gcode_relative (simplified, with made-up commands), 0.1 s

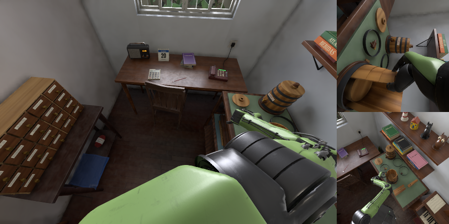R 171 -662 974, -69 -41 -60, 51 -86 1, 20, tips 15 23 124, 15 71 125, 6 45 63, -10 43 56. Base. Camera 114 -29 1631, 50 -22 -84, -41 -91 0

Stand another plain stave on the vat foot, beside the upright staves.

G91 G1 X1.0 Y-1.9 Z-0.1 A0.0 B0.0 C0.0 S5.3
